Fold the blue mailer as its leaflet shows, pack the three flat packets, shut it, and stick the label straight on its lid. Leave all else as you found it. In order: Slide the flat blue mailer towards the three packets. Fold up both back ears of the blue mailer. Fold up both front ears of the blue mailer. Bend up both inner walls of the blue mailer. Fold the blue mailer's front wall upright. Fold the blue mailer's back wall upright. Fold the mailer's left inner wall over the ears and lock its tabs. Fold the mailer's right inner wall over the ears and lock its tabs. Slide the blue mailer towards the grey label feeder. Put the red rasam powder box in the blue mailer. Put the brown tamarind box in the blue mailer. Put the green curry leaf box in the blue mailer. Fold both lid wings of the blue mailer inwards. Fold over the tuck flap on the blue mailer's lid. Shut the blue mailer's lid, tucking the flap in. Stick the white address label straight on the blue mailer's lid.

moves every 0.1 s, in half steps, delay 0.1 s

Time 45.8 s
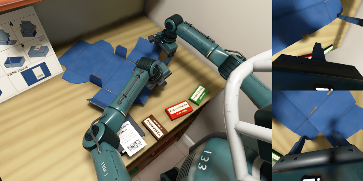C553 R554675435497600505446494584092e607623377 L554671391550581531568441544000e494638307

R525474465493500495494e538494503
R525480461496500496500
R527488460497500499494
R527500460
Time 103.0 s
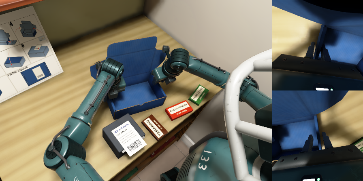C553 R547668390488595528588497547032e624641368 L493678369494599509591502541022e471636295

R546494459495436487500 L504462489
R551508459495432485509 L505458488
R549520460493432486500 L511458486
R549524460493434486509 L519460484499504498505
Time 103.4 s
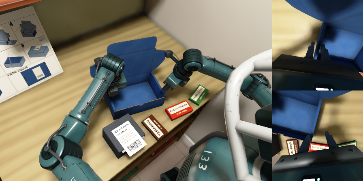C553 R556668382487598518557493582050e633637369 L493670367494599509591502541022e469634294

R545524461495434487500 L532470484497528499500e494484505
R543522465495434487509 L544484485496554502506e488470508
R537522468495432487500 L551498485496568502500e493474508
R535518471495434487508 L552506487496570502505e502486508
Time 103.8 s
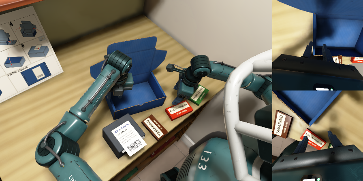C553 R566672374490599508513493599068e644635367 L500664364496599509599503517032e468630295

R531516473495432487500 L553512489496572502500
R528514479495436487500 L551514490496570502506
R522512482496444488500 L553512489496570502500
R519510484497458490500 L554510486496570502505
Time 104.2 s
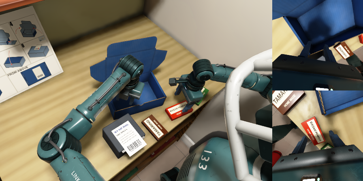C553 R572676369497600501466498594075e648632366 L511667361499600508594504467043e469628297

R512506489498476496500 L553510485496572502500
L551508485496570502505
R500500500500500500500 L553506485499570503500
L552504483499570503505
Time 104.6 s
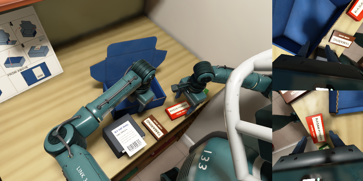C553 R574677367499600500452500588075e649631366 L522668358500600506566504425053e472628300

L550502479496572502500
L547500478496570502506
L543500478498570501500
L540502477498570501505
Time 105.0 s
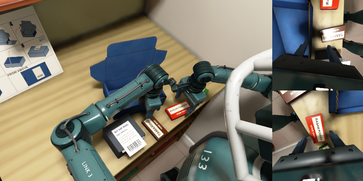C553 R574677367500600500453500588075e649631366 L532669354501600504521503402064e475627303

L536506478499570503500
L531510478499570503505
L524512477498570501500
L520514477498570501503
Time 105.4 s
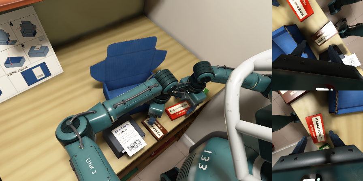C553 R574677367500600500453500588075e649631366 L539670350501600502471502404074e478626305

L514516479498572501500
L511518481499568503500
L507514483499548503500
L506512486498528501500
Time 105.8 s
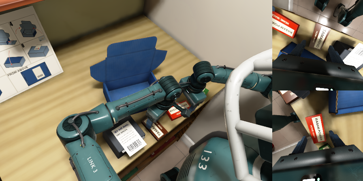C553 R574677367500600500453500588075e649631366 L542674345500600500429500430077e478625306

L504508491
L503504496500504500500
hold
hold
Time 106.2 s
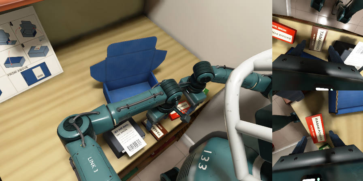C553 R574677367500600500453500588075e649631366 L543675344500600500423500436077e478625306

hold
hold
L500498500
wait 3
R499530498 L498530501500500500497
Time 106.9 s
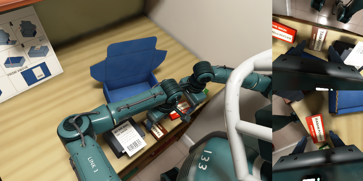C553 R574677367500600500453500588075e649631366 L543675344500600500423500436077e478625306

R496558497500500500497 L498558501
R498562496 L498562501
R499542498500500500497 L499542503
R499522498 L498522501
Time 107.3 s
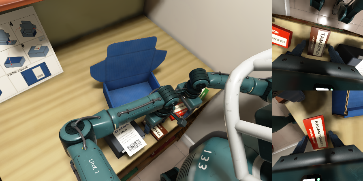C553 R574686366500600500453500588070e649634365 L543684344500600500423500436077e479629304

R497508499500500500497 L500508500500502500497
R500500500
R501498502500500500497 L500498500500500500497
hold
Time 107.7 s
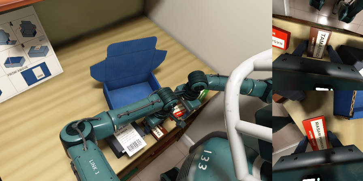C553 R574688366500600500453500588064e649635364 L543686344500600500423500436068e479630304

R500500500500500500497 L500500500500500500497
hold
R500500500500500500497 L502500499500500500497
R500500500
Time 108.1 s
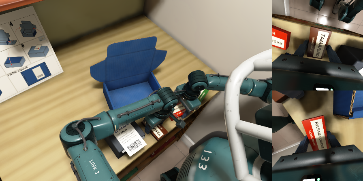C553 R574688366500600500453500588058e649635364 L543686344500600500423500436062e479630304

R500500500500500500497 L500500500500500500497
hold
L500500500500500500497
hold
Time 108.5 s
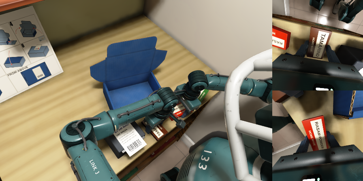C553 R574688366500600500453500588057e649635364 L543686344500600500423500436057e479630304

R500496500 L500496500
R500472500 L500472500e495480507
R500444500 L498440501
R496420500500502500500 L496414500500496500500
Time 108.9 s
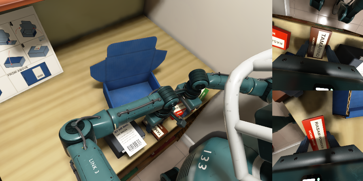C553 R574684366500600500453500588057e649635364 L543683344500600500423500436057e479629304

R486412503500504500500 L487404496500490500500
R454418507500504500500e445472537 L462404483500478500500
R421438513500506500500e414460548 L435412470500466500500
R395464519500506500500e396462546 L414428458500458500500e421446450
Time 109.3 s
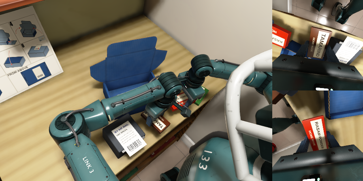C553 R568668367500600500455500589057e643630369 L538663342500600500430500428057e475621305

R386484522500506500500e390464535 L401442451499458498500e416448435
R384494523e388476523 L398450449497458499500e418462422
R386496522500504500500e391486510 L396452449498458501500e425458413
R395498519498506501500 L396452449498456501500e430448405
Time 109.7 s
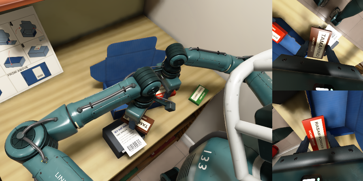C553 R544664372500600500458500591057e621623377 L518651332500600500455500411057e458611292

R408496517 L396450449498456501500e437454397
R424498514501502502500 L398452449498456501500e450468396
R439498513 L404452452500458500500
R465500506 L446462473500458500500
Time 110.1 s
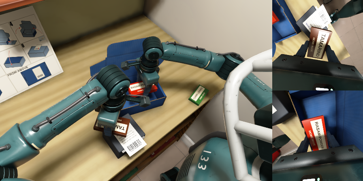C553 R526663376500600500461500592057e602621376 L497641321500600500484500401057e446603272

L495478498498458501500
L539510523498458501500
L549544531498458501500
R500500500 L505568513500458500500
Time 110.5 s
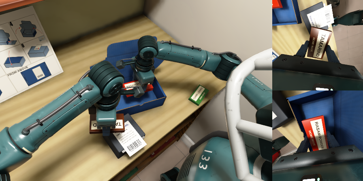C553 R524664376500600500461500592057e598620375 L497640322500600500514500401057e444601268

L448574490500460500500
L421568477500472500500
L425558475500486500500
L439546481
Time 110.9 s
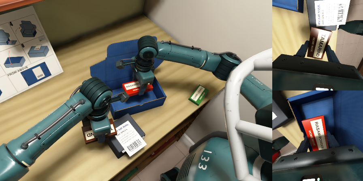C553 R523664376500600500461500592057e598620376 L487654320500600500538500407057e443607263

R500500500 L452538484500498500500
L471522492
hold
L500498500
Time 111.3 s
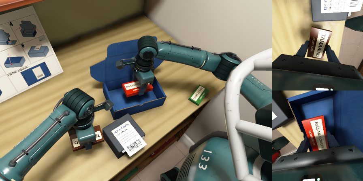C553 R523664376500600500461500592057e598620375 L479661318500600500539500408057e442610253

hold
hold
L500498500
R500518500
R499548503
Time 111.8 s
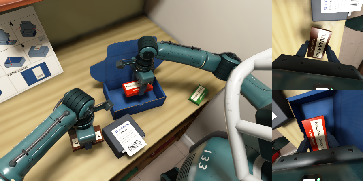C553 R523664376500600500461500592057e598620375 L479661318500600500539500408057e442610253

R499572503
R499576503
R498570501
R499558503
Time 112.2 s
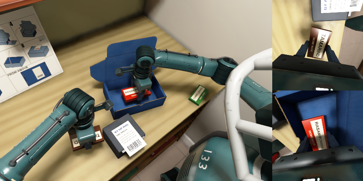C553 R523676377500600500461500592057e598626374 L479661318500600500539500408057e442610253

R499544503
R498532501500502500500
R498522501500502500512
R500510500500500500500
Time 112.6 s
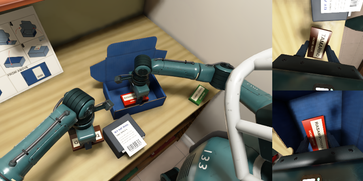C553 R523686377500600500461500592057e598630372 L479661318500600500539500408057e442610253

hold
hold
R500478500 L512498510
R500440500 L532498528e506500544
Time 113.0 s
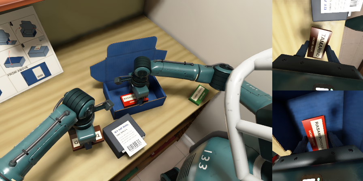C553 R523688377500600500461500592069e598631372 L479661318500600500539500408057e442610253

R507404501 L554498549e513498574
R519388502500498500500e516450523 L569498561
R548402502500492500500 L576496571
R585432504500484500500 L582496582
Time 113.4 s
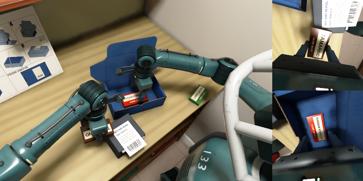C553 R525671377500600500461500592069e599624375 L489661326500600500539500408057e444610266

R615470507500480500503 L578500593
R627490508499478498500 L572502603
R627500508499478498500 L564504604
R627504508499478498500 L559504604
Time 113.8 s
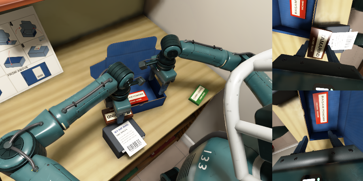C553 R545661378499600500449499586069e619620378 L505660345500600499539499408057e456611289

R627512512502478499500 L554504603
R624524520502478499500 L547504593503500501500
R617534528499478498500 L540504579
R610544536499478498500 L533504566
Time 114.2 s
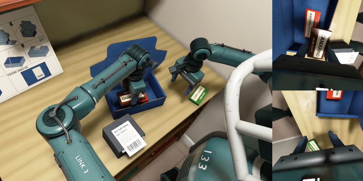C553 R571664381499600501436499577072e646618373 L516661366500600499539499408057e472611306

R599546537499478498500 L523502545
R589542534500480500500 L509500522
R573534528500482500503
R559528524502484499500
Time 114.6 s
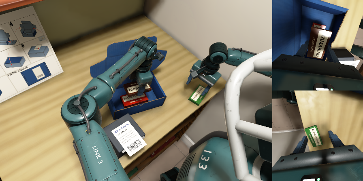C553 R592673388499600500425500567072e663615363 L522662375500600499539499408057e482611312

R539520516502488499500
R520510508
hold
hold
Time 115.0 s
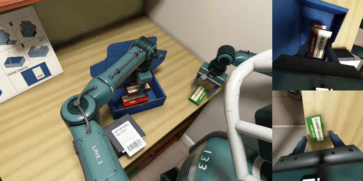C553 R601677392500600500420499560075e669612359 L521662375500600500539500408057e482611312

hold
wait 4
R499498498
hold
hold
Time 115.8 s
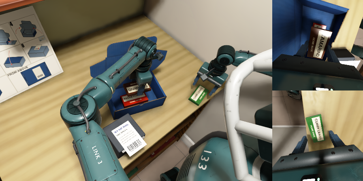C553 R601677391500600500420500560075e669612359 L521662375500600500539500408057e482611312

hold
R501522497 L500534500
R501542497500500500497 L500568500e506530499
R500550496 L500582500e507534496
R501540497500502500497 L499566503e508528498
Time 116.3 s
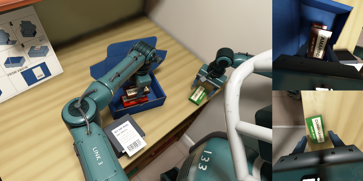C553 R601681391500600500420500560072e668613359 L521669375500600500539500408057e482614311

R500530496 L501550502e508522498
R501522497500502500497 L500536500500500500512
R499512498500500500500 L500518500
R500504500500500500497
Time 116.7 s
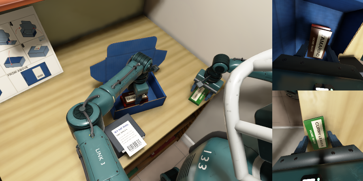C553 R602688390500600500421500561066e668615359 L521680376500600500539500408061e484619311

R500500500
R500500500500500500497
R500500500
R500500500500500500497
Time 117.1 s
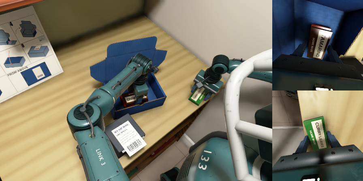C553 R602688390500600500421500561060e668615359 L521681376500600500539500408069e484619311

hold
R500500500500500500497
hold
R500500500500500500497
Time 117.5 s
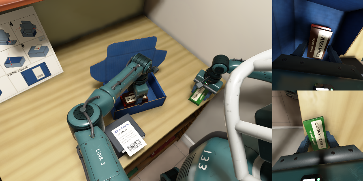C553 R602688390500600500421500561055e668616359 L521681376500600500539500408069e484619311

hold
R500496500 L500494500500500500497
R502472499 L500462500
R500442500 L498424501500500500497
R495416498500506500500 L487400496
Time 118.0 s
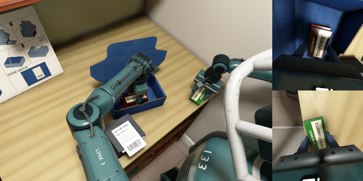C553 R602686390500600500421500561054e668615359 L521678376500600500539500408066e483618311

R483408497500512500500e496476509 L468400489500500500497
R451420491500518500500 L435420477501500497500
R414442485500520500500 L409446465500500496497
R389470480497522499500 L393462460500500496500e421482441
